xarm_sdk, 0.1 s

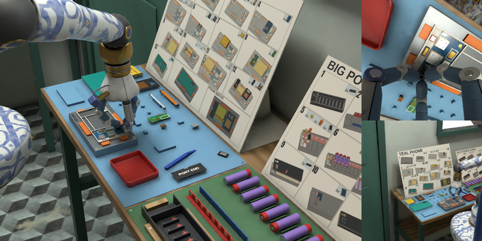R 430 -95 41, 1 -1 -100, 4 100 -1, 10, tips 0 -12 132, 12 7 133, -12 7 133. Base. Camera 40 -1073 717, 42 74 -53, 87 -49 0
arm.set_servo_cartesian([429.7, -95.1, 41.4, -179.5, 0.8, 177.8])
arm.set_gripper_position(62)
arm.move_thumb(0.0, -12.2, 132.5)
arm.move_index(12.2, 6.6, 132.7)
arm.move_middle(-11.8, 6.7, 132.8)
base.move(0.0, 0.0, 0.0)

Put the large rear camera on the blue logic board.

arm.set_servo_cartesian([424.2, -91.7, 42.1, -179.9, 0.0, 179.6])
arm.set_gripper_position(0)
arm.move_thumb(0.0, -9.3, 130.7)
arm.move_index(7.1, 3.6, 129.4)
arm.move_middle(-6.7, 3.8, 129.4)
